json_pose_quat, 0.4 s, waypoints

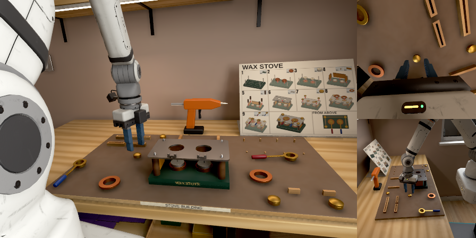R 524 141 60, 0 0 -100, 98 -22 0, 40. Base. Camera -13 -204 329, 90 33 -30, 32 -94 -6
{"arm": {"position": [0.524, 0.141, 0.060], "rotation": [0.001, -0.780, -0.626, -0.001], "gripper": 0.040}, "base": [0.000, 0.000, 0.000]}

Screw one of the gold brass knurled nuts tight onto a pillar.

{"arm": {"position": [0.524, 0.141, 0.035]}}
